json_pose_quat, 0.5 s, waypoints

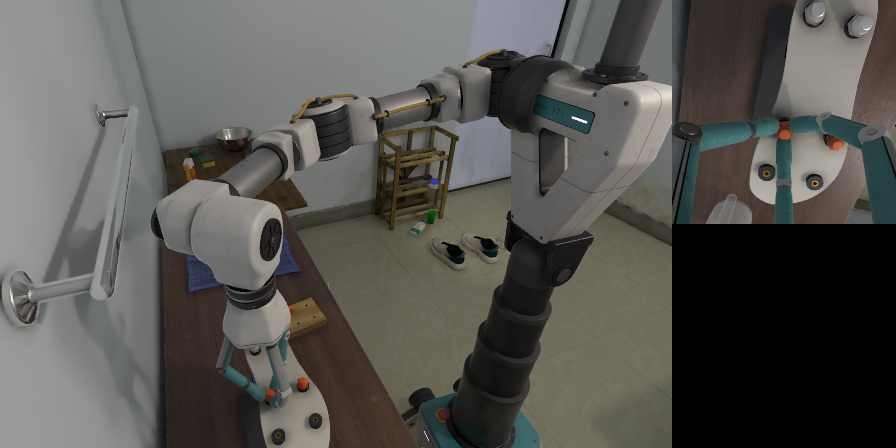R 583 119 179, 0 0 -100, -99 16 1, 10, tips 0 -11 198, 10 6 199, -10 6 199. Base. Camera 585 476 701, -24 -81 -54, -96 29 0
{"arm": {"position": [0.583, 0.119, 0.179], "rotation": [0.001, 0.648, -0.762, -0.003], "gripper": 0.010, "thumb": [0.000, -0.011, 0.198], "index": [0.010, 0.006, 0.199], "middle": [-0.010, 0.006, 0.199]}, "base": [0.000, 0.000, 0.000]}

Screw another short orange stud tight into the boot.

{"arm": {"rotation": [0.001, 0.085, -0.996, -0.003], "gripper": 0.012, "thumb": [0.000, 0.005, 0.192], "index": [-0.014, -0.008, 0.188], "middle": [0.014, -0.009, 0.187]}}
